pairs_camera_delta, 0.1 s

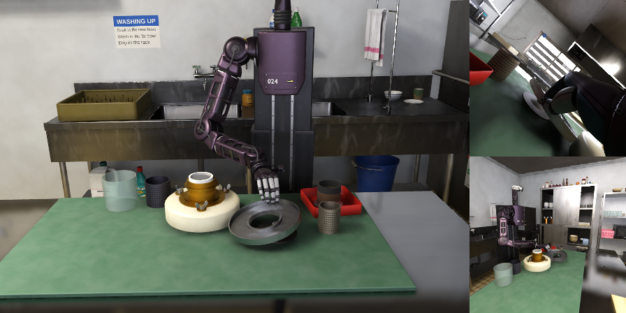R 118 130 1266, 14 92 -37, 12 -39 -91, 0, tips 18 41 102, 15 51 105, 4 42 103, -10 40 100, -23 45 92. Base. Camera 601, -2 -95 -32

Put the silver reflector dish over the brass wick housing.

position x=-1 y=-22 z=-7 rotation rx=-0.5 ry=-0.1 rz=+0.1 thumb thumb_x=-6 thumb_y=+25 thumb_z=-17 index index_x=+1 index_y=-22 index_z=-11 middle middle_x=+0 middle_y=-8 middle_z=-4 ring ring_x=+0 ring_y=-1 ring_z=-1 little little_x=+0 little_y=+1 little_z=+0 | base forward=+0 left=+0 turn_left=+0.0
